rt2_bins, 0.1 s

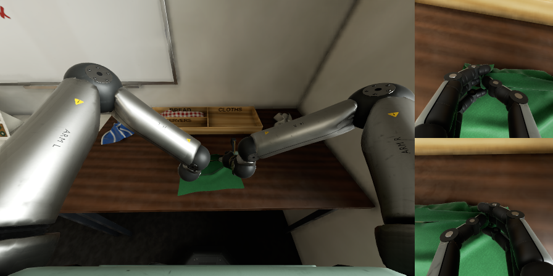R 547 -99 48, 68 9 -72, 13 -99 0, 0, tips 0 -5 143, 23 -1 143, 0 11 148, -23 1 143. L 537 74 47, 69 7 -72, 11 -99 1, 0, tips 0 5 143, 23 2 143, 0 -12 148, -23 0 144. Base. Head 0 46. Camera 136 -1 614, 69 0 -72, 0 -100 0

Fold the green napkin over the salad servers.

0 128 128 128 129 127 127 255 128 128 128 128 128 128 128 128 128 128 128 128 128 128 127 128 128 128 255 128 128 128 128 128 128 128 128 128 128 128 128 128 128 128 128 128
